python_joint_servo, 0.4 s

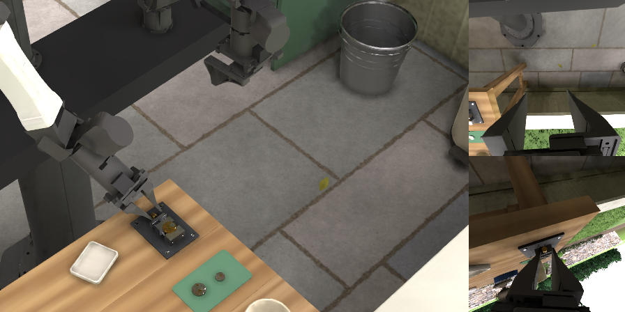R joints 34 21 135 -26 101 42, 425 -58 22, 73 26 -63, 4 91 42, 20. L joints 10 9 107 63 91 12, 325 245 122, 2 1 -100, -3 100 1, 75. Camera 1106 -651 1195, -43 51 -75, 73 68 5
right.servo_j([0.591, 0.373, 2.349, -0.449, 1.757, 0.731])
right.gripper.move(0.020)
left.servo_j([0.182, 0.163, 1.861, 1.099, 1.589, 0.216])
left.gripper.move(0.075)

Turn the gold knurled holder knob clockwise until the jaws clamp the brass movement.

right.servo_j([0.776, 0.534, 1.927, 0.189, 2.229, 0.577])
right.gripper.move(0.015)
